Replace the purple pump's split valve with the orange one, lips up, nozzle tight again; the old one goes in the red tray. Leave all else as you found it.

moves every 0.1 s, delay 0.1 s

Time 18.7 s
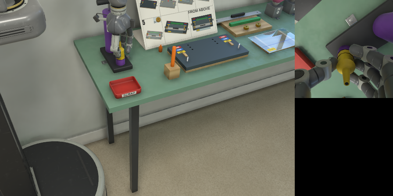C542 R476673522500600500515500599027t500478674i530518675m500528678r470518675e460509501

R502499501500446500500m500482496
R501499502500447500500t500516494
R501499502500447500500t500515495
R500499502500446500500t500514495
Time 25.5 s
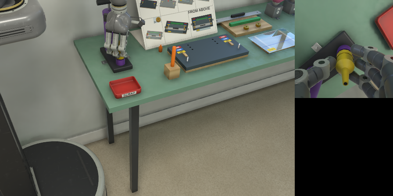C542 R477673524500600500471500404035t500473676i530521676m500531679r470521676e475518474

Rt500494500i500509501r500509501
R500500500500503500500
R500500499500520500500e491491517
R500500499500539500500e485485528
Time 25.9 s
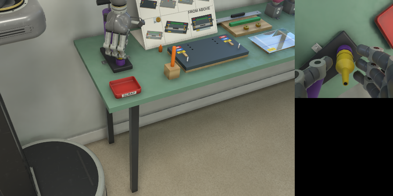C542 R477673524499600500465500406045t500465676i530532678m500533678r470532678e475518474

R500499501500548499500
R500499500500550500500
R501500499500551500500
R501500499500552500500
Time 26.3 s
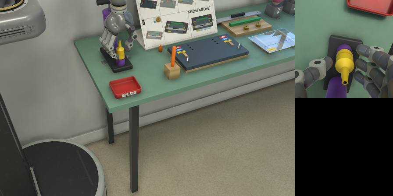C542 R477673523500600500411500454045t500465676i530532678m500533678r470532678e470513484

R500500500500553500500
R500500499500553500500
R500500499500553500500
R499500499499553500500
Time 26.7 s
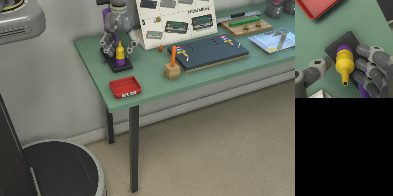C542 R477673523500600501406500533045t500465676i530532678m500533678r470532678e466511491

R499499500499553500500
R500499500500552500500
R499500499500552500500
R499500499500553500500
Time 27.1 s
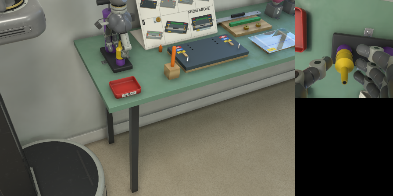C542 R477672523500600500451500587045t500465676i530532678m500533678r470532678e462509498

R499500500500552500500
R499500500500551500500t500501500i500499500m500498500r500499500
R500500499500536500500t500510500i500491500m500490500r500491500
Rt500512500i500489500m500488500r500489500
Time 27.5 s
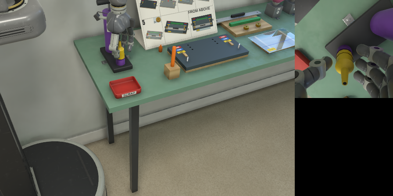C542 R476673523500600500530500595045t500465676i530532678m500533678r470532678e458508504

R500500499500500500500t500501500i500501500m500499500r500501500
R499500499500496500500t500504498i500500499m500498498r500500499
R499500500500496500500t500511495i500497498m500493497r500497498
R500500500500496500500t500520492i500489497m500488496r500490497
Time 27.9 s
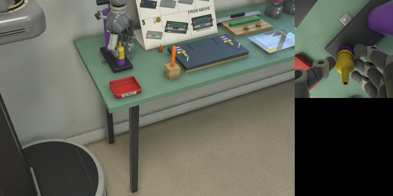C542 R476673523500600500538500592032t500473675i530527677m500528678r470527677e458508504

R500500500500482500500i500491498
R501499500500462500500t500517494i500492499m500486497r500492499
R502499501500450500500t500517494m500484496
R502499501500447500500i500496500m500483496r500496500
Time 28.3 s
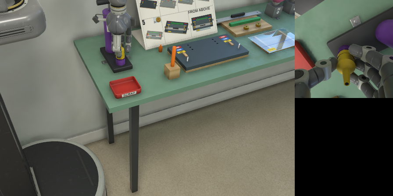C542 R476673522500600500500500600027t500478674i530516675m500528678r470517675e459508502

R501499502500447500500m500482495
R501499502500446500500r500498500
R500499502500446500500t500515495m500482496r500499500
R500500502500447500500t500514495
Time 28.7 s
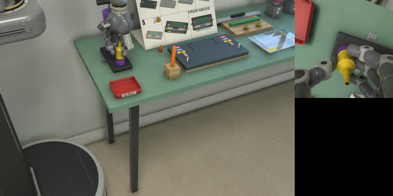C542 R477673523500600500427500569027t500478674i530514675m500529678r470514675e463509495

R500500502500447500500t500513496i500501500m500483496r500501500
R499500502500447500500t500512496i500502501m500484496r500502501
R499500502500447500500t500510497m500485496
R499500502500447500500t500509497i500502501m500486496r500502501
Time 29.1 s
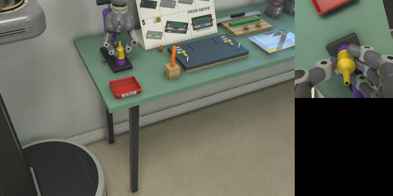C542 R477672523500600500400500495027t500478675i530515675m500528679r470515675e468511487

R499500501500448500500i500502500r500502500
R498500501500450500500t500508498m500487497r500502501
R498500501500450500500i500502501
R498500500500450500500e507506488
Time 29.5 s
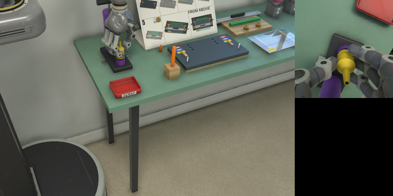C542 R477672524500600500433499425027t500477675i530516676m500528679r470517676e472514482

R499501500501462500500t500504498i500501500m500493498e508508485
R499501499t500500499i500499499m500500499r500499499
Rt500499500i500500499m500502500r500501499
Rt500498500i500502500m500503500r500503500
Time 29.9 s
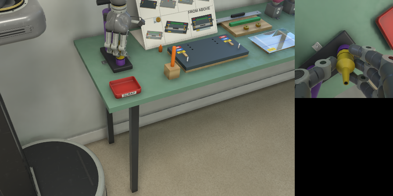C542 R477672524500600500472500404030t500476675i530517676m500528678r470517676e474516477

Rt500497500i500504500m500504500r500505500
Rt500491500i500511501m500507500r500511501
Rt500489500i500512501m500504499r500512501
Rt500492501i500511502m500501500r500510502
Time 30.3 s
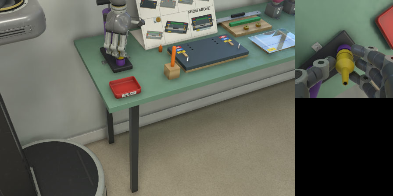C542 R476672524500600500471500404037t500472675i530521676m500533679r470522676e474516477

Rr500506501
R501500500500510500500t500499500
R501500499500529500500i500502500m500499500e493493514
R500499499500543500500
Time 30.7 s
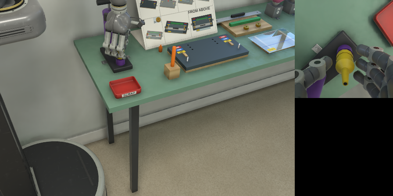C542 R477673524499600500459500409046t500465676i530532678m500534679r470532678e474516477

R500499500499549500500i500501500
R501500499499551500500
R501500499500552500500
R499500500500552500500
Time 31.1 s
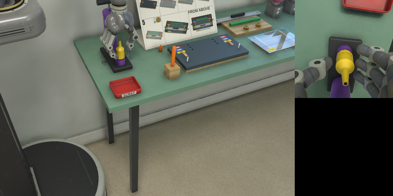C542 R477672523500600500407500462045t500465676i530533678m500534678r470532678e470513484

R499500500500552500500
R500500499500553500500
R500500499499553500500
R500500500499553500500
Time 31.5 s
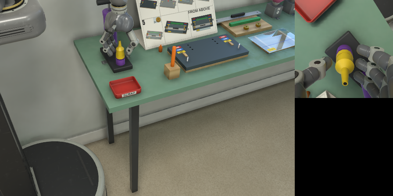C542 R477672523500600500409500541045t500465676i530533678m500534678r470533678e466510490

R500499500500553500500
R499499499500552500500
R499500499500552500500
R499500500500553500500
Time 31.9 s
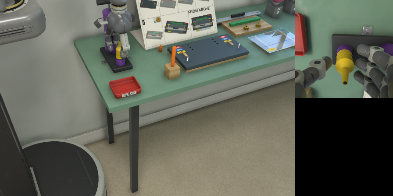C542 R477672523500600500468500595045t500465676i530533678m500534678r470533678e462509497

R499500500500553500500
R499500500500547500500t500504500i500495500m500494499r500496500
R499500499500526500500t500511500i500488500m500487499r500489500
R500500499500506500500t500511500m500488500r500489500
